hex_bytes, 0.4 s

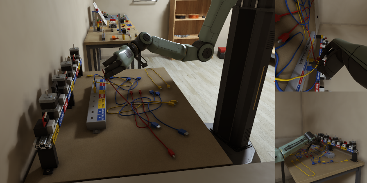R -148 340 862, -83 53 -19, 7 -23 -97, 0, tips 22 43 128, 25 68 131, 8 54 76, -13 52 67. Base. Camera 434, 0 43 90, 100 1 0

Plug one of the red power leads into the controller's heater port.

6F15939827135F55B3FEE7FA7ED8067FC80D807800800800800800800800800800
